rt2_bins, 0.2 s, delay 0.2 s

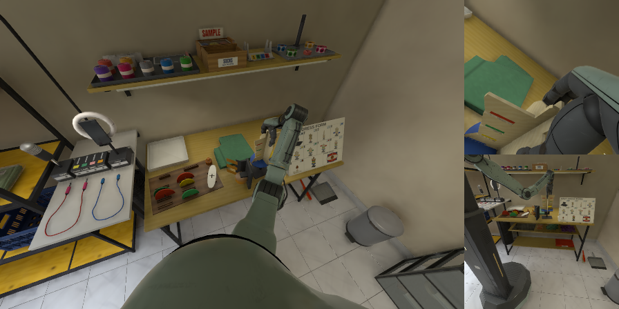R 707 -337 1089, 0 -1 -100, 99 14 0, 67, tips 27 14 149, 25 100 150, 5 99 150, -16 101 146. Base. Head -11 48. Camera 108 -15 1673, 66 -13 -74, -19 -98 0

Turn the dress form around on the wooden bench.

0 128 128 129 127 128 156 108 128 128 128 128 128 128 128 128 128 128 128 128 128 128 128 128 128
